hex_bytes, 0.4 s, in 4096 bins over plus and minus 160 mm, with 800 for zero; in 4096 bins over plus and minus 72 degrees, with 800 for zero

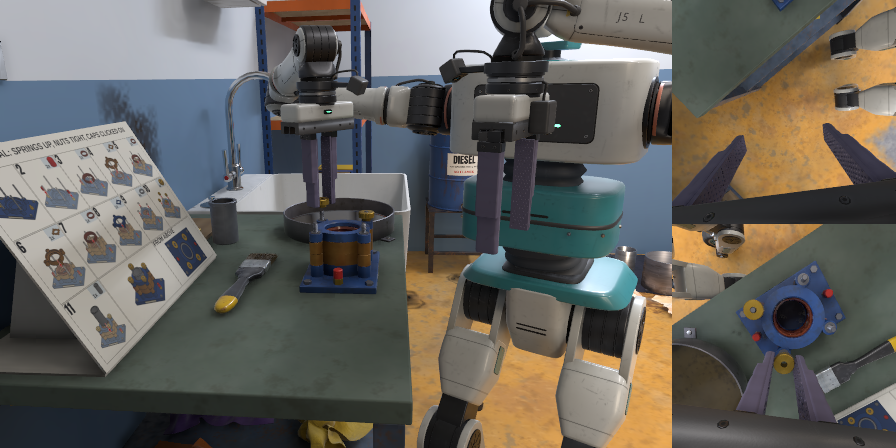R -32 204 900, 0 100 0, -72 0 -69, 27. L 206 187 619, 0 100 0, 60 0 80, 106. Base. Camera 331, -1 27 96, 100 2 0

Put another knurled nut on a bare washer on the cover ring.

801801856800800800FF38008008008008008002C6800800800
